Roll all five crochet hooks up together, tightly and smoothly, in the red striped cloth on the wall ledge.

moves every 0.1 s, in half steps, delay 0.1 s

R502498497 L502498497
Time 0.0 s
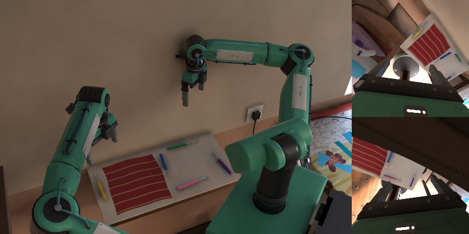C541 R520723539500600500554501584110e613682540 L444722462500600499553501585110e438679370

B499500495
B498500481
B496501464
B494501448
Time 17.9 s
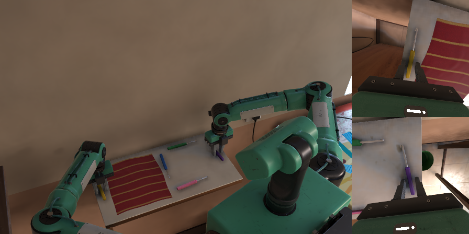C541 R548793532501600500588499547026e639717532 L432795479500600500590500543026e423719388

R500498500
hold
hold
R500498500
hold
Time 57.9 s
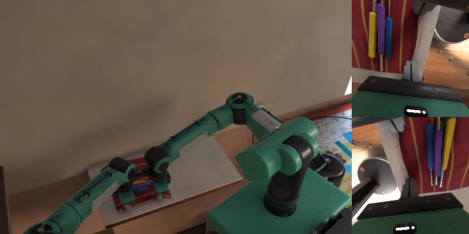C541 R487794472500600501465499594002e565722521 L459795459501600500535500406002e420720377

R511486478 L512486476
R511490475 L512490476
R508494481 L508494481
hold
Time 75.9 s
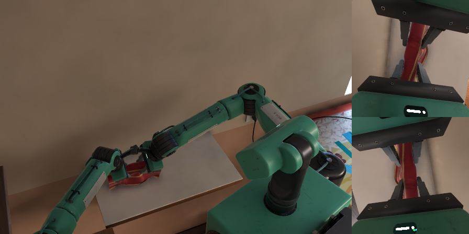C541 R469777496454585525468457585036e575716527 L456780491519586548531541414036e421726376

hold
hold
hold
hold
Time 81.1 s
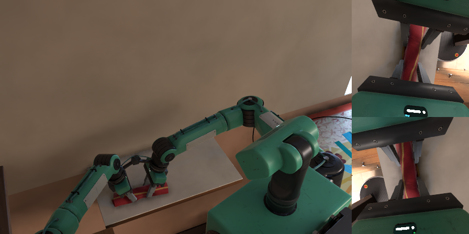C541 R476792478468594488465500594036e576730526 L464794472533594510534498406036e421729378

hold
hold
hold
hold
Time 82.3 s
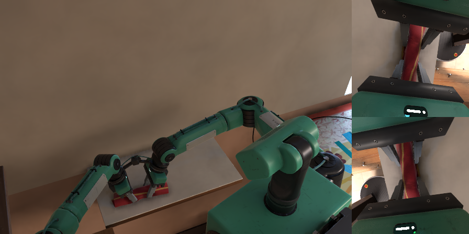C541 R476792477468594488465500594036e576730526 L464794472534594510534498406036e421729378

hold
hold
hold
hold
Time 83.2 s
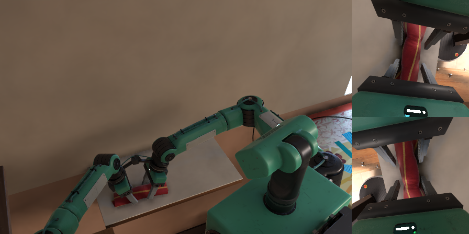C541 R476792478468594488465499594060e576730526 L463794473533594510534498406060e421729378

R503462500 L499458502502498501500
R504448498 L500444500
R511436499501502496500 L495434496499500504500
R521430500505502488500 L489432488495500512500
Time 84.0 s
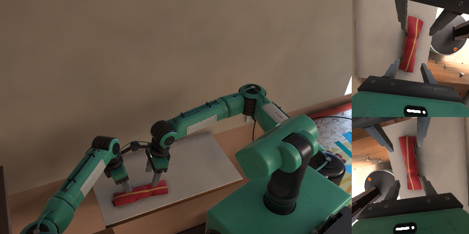C541 R483769479483598494465500594060e575711526 L457770469517598507535500406060e420713376

R541438501509500474500 L471438473491500526500
R530460502506500481500 L481460482493500518500
R517476501503500490500 L491478489495500509500
L497490497
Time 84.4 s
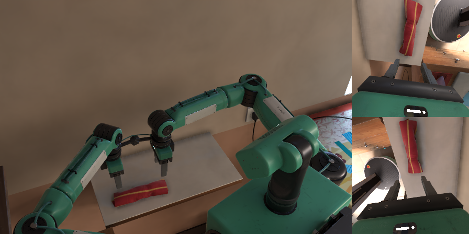C541 R491757479499600500465500594060e573703525 L451759464502600501535500406060e421706376

hold
hold
hold
hold
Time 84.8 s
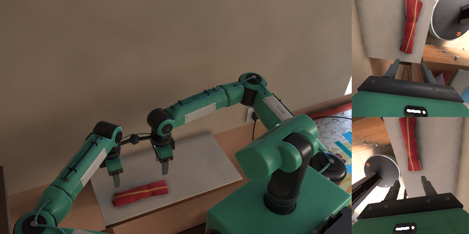C541 R491757479500600500465500594060e572703524 L451758464501600500535500406060e421705376

hold
hold
hold
hold
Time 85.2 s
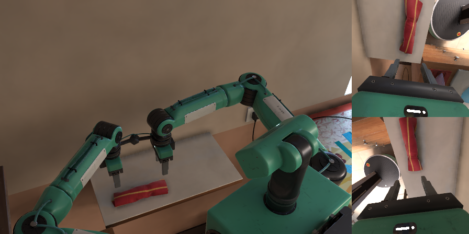C541 R491757479500600500465500594060e572703524 L451758464501600500535500406060e421705376

hold
hold
hold
hold
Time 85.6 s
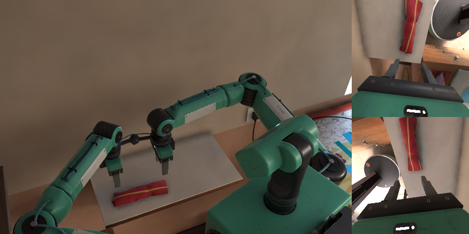C541 R491757479500600500465500594060e572703524 L451758464501600500535500406060e421705376

done
